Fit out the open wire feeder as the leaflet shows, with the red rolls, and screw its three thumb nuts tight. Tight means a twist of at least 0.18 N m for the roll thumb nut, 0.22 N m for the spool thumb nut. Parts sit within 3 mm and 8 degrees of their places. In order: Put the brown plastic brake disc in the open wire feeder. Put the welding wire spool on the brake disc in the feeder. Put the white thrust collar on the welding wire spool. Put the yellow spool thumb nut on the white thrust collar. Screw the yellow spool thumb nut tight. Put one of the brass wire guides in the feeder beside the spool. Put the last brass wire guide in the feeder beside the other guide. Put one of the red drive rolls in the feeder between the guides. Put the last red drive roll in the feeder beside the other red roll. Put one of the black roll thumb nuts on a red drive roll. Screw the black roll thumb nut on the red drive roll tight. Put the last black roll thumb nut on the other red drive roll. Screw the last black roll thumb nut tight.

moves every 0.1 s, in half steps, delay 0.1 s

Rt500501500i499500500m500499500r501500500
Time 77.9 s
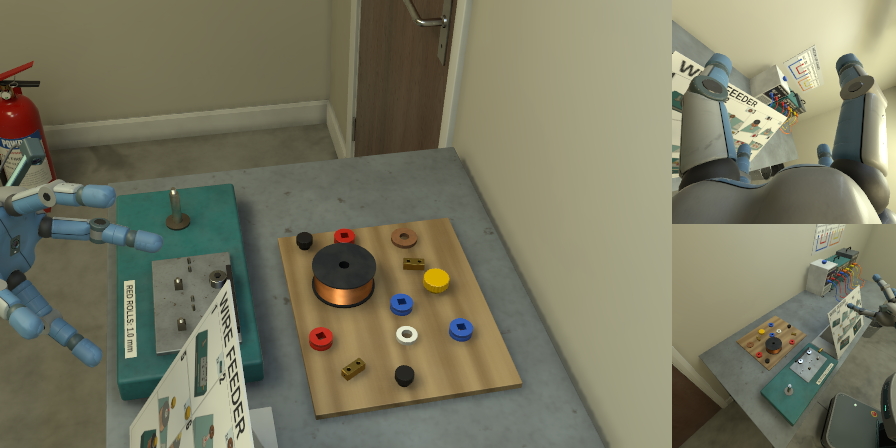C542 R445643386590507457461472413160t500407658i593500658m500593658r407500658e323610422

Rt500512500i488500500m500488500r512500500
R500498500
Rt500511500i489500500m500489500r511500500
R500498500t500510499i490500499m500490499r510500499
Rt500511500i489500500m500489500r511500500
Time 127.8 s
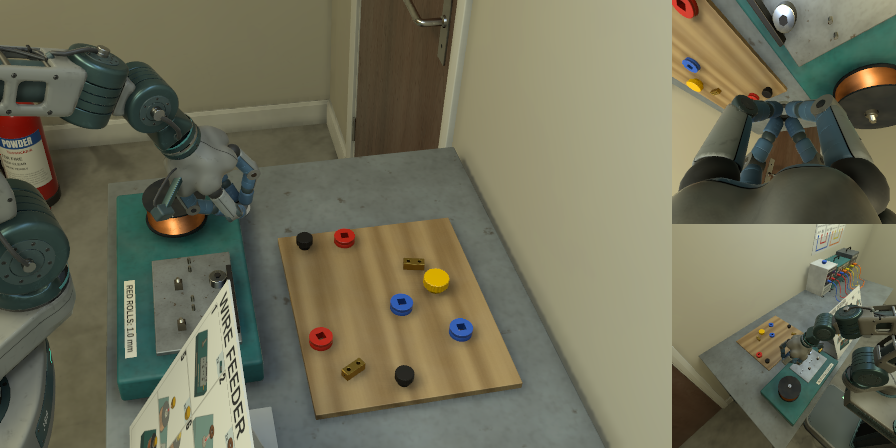C542 R465699482531591525459489591012t500485657i516500657m500515657r485500657e391611427

R457492528477478523500
R457492528477478523500
R457492530478478521500
R457494530480478520500
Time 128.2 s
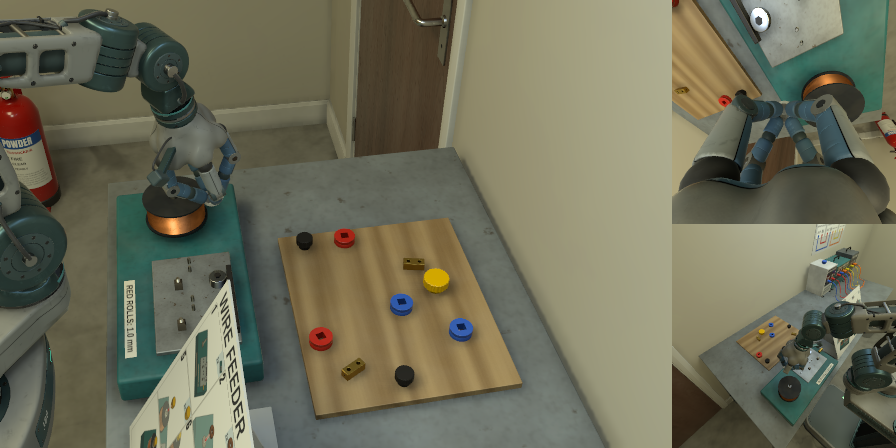C542 R456697488514598513446496584012t500485657i516500657m500515657r485500657e397610433

R455496529480478520500
R455498527483480518500
R457502528486484513500
R463506523492490508500
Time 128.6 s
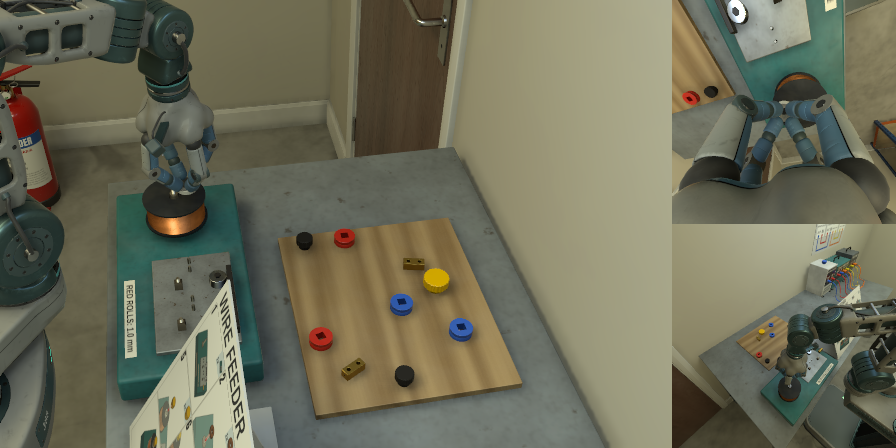C542 R446697494501600502435500576012t500485657i516500657m500515657r485500657e401610440

R471510517
R485508508
R493504502
hold
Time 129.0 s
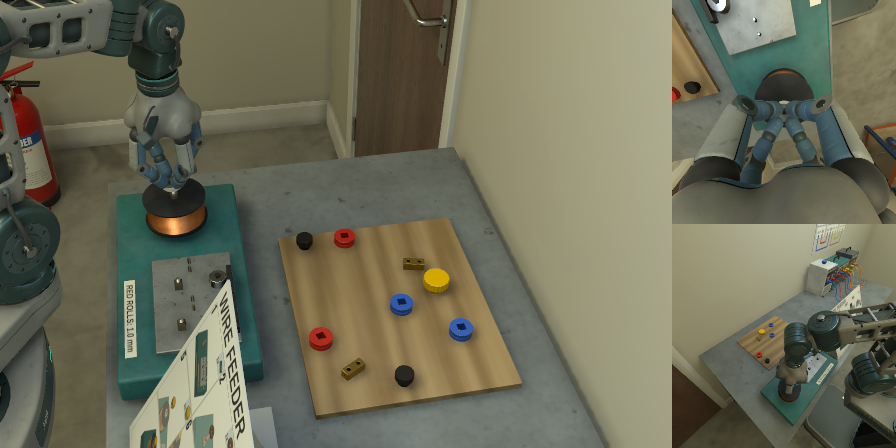C542 R442698496499600500433500575012t500485657i516500657m500515657r485500657e401610442

R500500500
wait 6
R502502501
R501504502
R501508502
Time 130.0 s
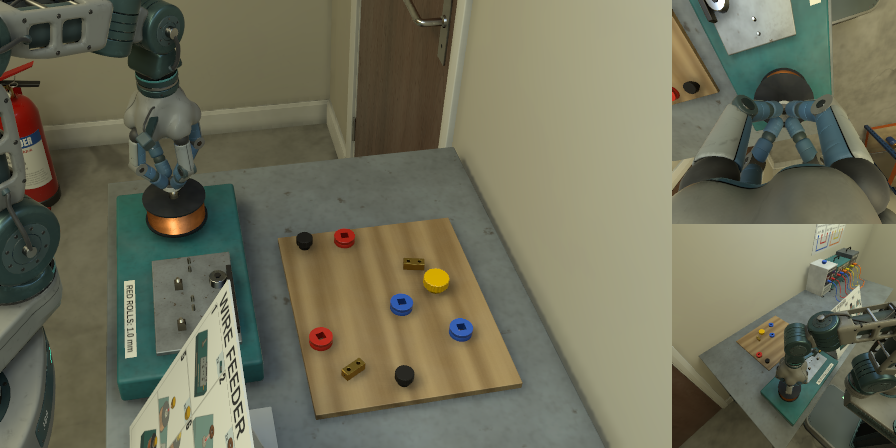C542 R442699496499600500434499575012t500485657i516500657m500515657r485500657e401610442

R500510500
R501512498
R501512498
R500514500
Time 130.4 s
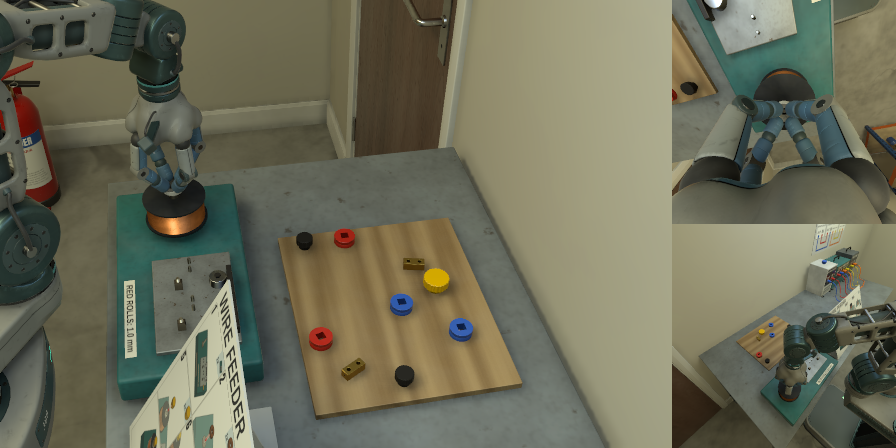C542 R442701496499600500434499575012t500485657i516500657m500515657r485500657e402610443

R500514500501500498500
R500512500
R500510500
hold
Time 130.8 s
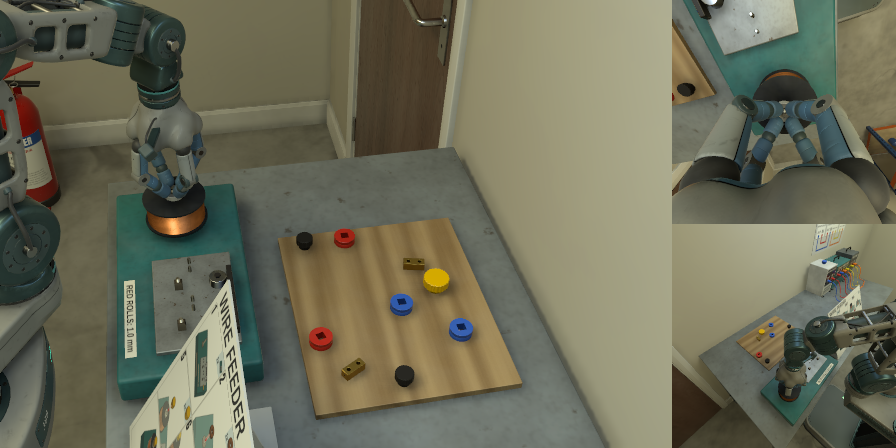C542 R442704496500600500434500575012t500485657i516500657m500515657r485500657e402610443

hold
Rt500517490i474500484m500474484r526500484
Rt500510493i483500489m500483489r517500489
R500500500t500497498i499500497m500500497r500500497
Rt500488500i511500500m500512500r487500500
Rt500486502i514500501m500515501r485500501
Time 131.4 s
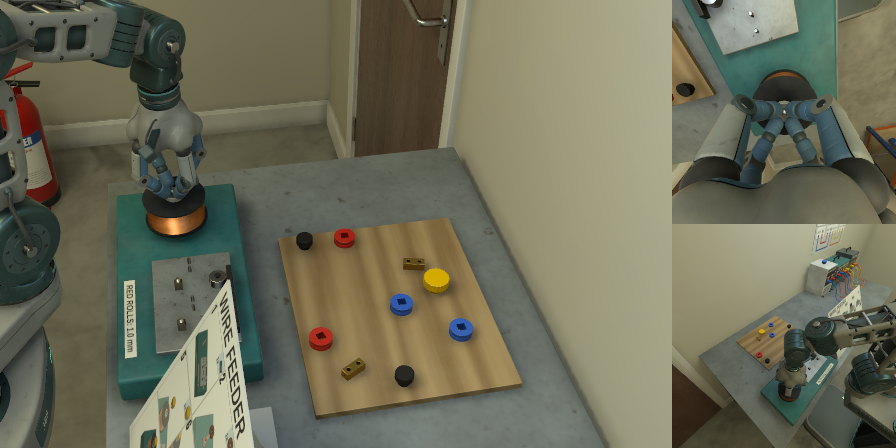C542 R442704496500600500434500575012t500484655i516500656m500515656r485500656e402610443

Rt500488502i514500502r485500502
Rt500495501i507500501m500507501r493500501
Rt500499500m500502500r498500500
hold
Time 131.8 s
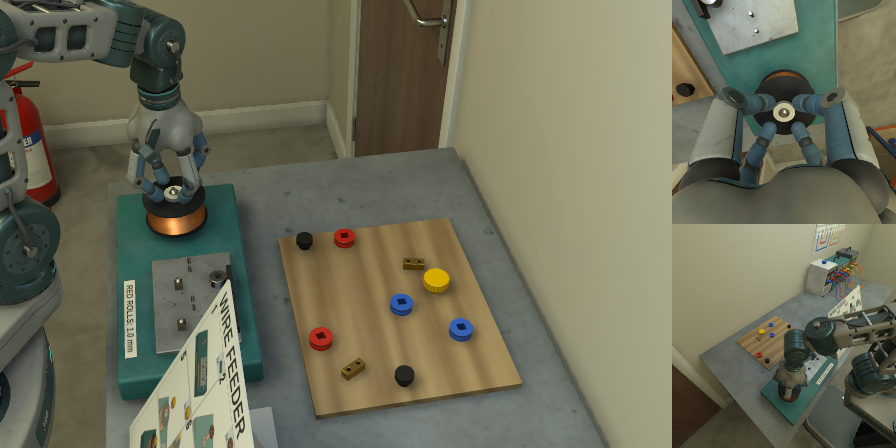C542 R442704496500600500434500575039t500471657i529500657m500529657r471500657e402610443

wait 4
R500490500
R502478499
R519474493
R539480488503498497500t500495500i505500500m500505500r495500500
